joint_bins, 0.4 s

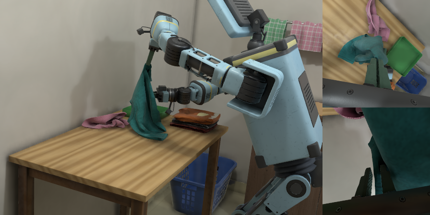R joints 84 40 -80 102 -35 -30 -80, 643 -76 964, 85 53 -1, -53 85 -2, 18. L joints 129 -5 -76 52 -100 100 81, 608 -40 1131, 26 0 -97, 41 -91 11, 2. Torso joints 416. Base. Camera -240 1806 1461, 37 -89 -26, -91 -40 8

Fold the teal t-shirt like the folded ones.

128 127 128 127 129 127 127 25 128 128 128 128 128 128 128 6 128 128 128 128
